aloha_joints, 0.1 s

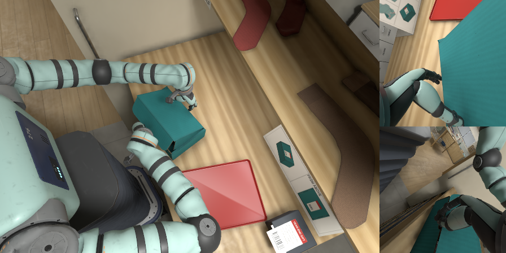R joints 65 39 -83 123 59 -58 31, 316 28 112, 21 0 -98, 4 100 0, 0, tips 11 41 102, 20 40 103, 2 40 105. L joints 54 15 -37 71 80 -121 41, 502 79 101, -32 42 -85, -64 56 52, 81, tips 13 11 103, 18 -89 104, 3 -89 105. Torso joints 349. Base. Camera 281 -315 912, 23 33 -92, 85 -53 2
[0.948, 0.257, -0.644, 1.245, 1.391, -2.110, 0.711, 1.00, 0.013, 0.011, 0.103, 0.018, -0.089, 0.104, 0.003, -0.089, 0.105, 1.139, 0.677, -1.446, 2.147, 1.036, -1.009, 0.536, 0.00, 0.011, 0.041, 0.102, 0.020, 0.040, 0.103, 0.002, 0.040, 0.105, 0.349, 0.000, 0.000, 0.000]

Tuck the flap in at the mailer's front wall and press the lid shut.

[0.948, 0.257, -0.644, 1.244, 1.391, -2.109, 0.710, 1.00, 0.013, 0.011, 0.103, 0.018, -0.090, 0.103, 0.003, -0.089, 0.105, 1.139, 0.676, -1.446, 2.145, 1.037, -1.008, 0.534, 0.00, 0.008, 0.038, 0.103, 0.020, 0.039, 0.102, 0.001, 0.042, 0.106, 0.349, 0.000, 0.000, 0.000]
